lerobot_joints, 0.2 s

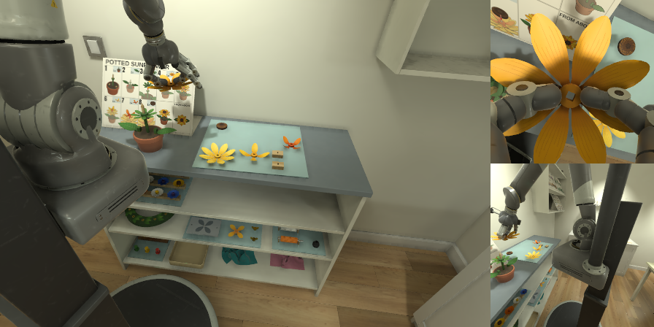R joints -20 10 -1 126 -3 23 62, 553 169 261, 39 14 -91, 60 -79 14, 18, tips 0 -23 158, 30 95 176, 0 18 160, -30 98 175. Torso joints 857. Base. Camera -149 -453 608, 72 31 -62, 44 -90 5
{"j1.pos": -19.9, "j2.pos": 9.7, "j3.pos": -1.4, "j4.pos": 126.2, "j5.pos": -3.2, "j6.pos": 22.6, "j7.pos": 61.6, "grip.pos": 12, "thumb_x.pos": 0.0, "thumb_y.pos": -23.0, "thumb_z.pos": 158.1, "index_x.pos": 30.3, "index_y.pos": 95.4, "index_z.pos": 176.0, "middle_x.pos": 0.0, "middle_y.pos": 18.2, "middle_z.pos": 160.4, "ring_x.pos": -30.3, "ring_y.pos": 97.6, "ring_z.pos": 175.0, "t1.pos": 857.1, "forward.pos": 0.0, "left.pos": 0.0, "turn_left.pos": 0.0}

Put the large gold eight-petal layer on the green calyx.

{"j1.pos": -25.9, "j2.pos": 8.6, "j3.pos": -1.3, "j4.pos": 129.8, "j5.pos": -5.1, "j6.pos": 20.0, "j7.pos": 70.8, "grip.pos": 2, "thumb_x.pos": 0.0, "thumb_y.pos": -17.8, "thumb_z.pos": 156.0, "index_x.pos": 30.3, "index_y.pos": 94.8, "index_z.pos": 176.0, "middle_x.pos": 0.0, "middle_y.pos": 11.0, "middle_z.pos": 156.6, "ring_x.pos": -30.3, "ring_y.pos": 95.1, "ring_z.pos": 176.0, "t1.pos": 857.0, "forward.pos": 0.0, "left.pos": 0.0, "turn_left.pos": 0.0}
